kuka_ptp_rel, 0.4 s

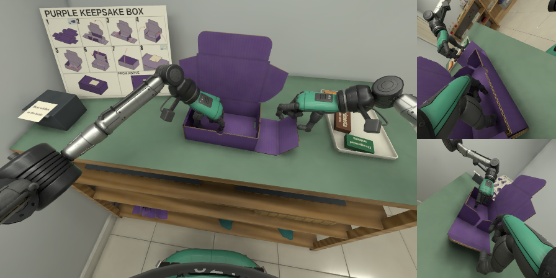R joints 41 61 -40 92 113 -58 -64, 503 -222 60, 11 28 -95, 32 90 30, 30, tips 16 16 107, 16 79 108, 6 44 74, -10 40 66, -22 39 60. L joints 52 24 -49 84 73 -74 -61, 516 21 19, 19 0 -98, 13 99 3, 33, tips 15 -13 124, 15 -80 126, 6 -44 75, -10 -40 66, -21 -39 60. Torso joints 274. Base. Head 3 47. Camera 116 4 470, 61 3 -79, 5 -100 0

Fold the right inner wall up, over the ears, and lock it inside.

R: PTP_REL {A1 -0.91, A2 1.64, A3 -0.43, A4 -2.22, A5 -2.24, A6 -2.07, A7 -1.67}
R: GRIP(31.7)
R: SET_thumb({thumb_x -1.4, thumb_y -0.9, thumb_z 1.5})
L: PTP_REL {A1 0.03, A2 -0.02, A3 -0.01, A4 0.02, A5 -0.03, A6 -0.03, A7 0.05}
L: GRIP(41.3)
L: SET_index({index_x -0.2, index_y -1.1, index_z -0.5})
SET_base({forward 0.0, left 0.3, turn_left 0.05})
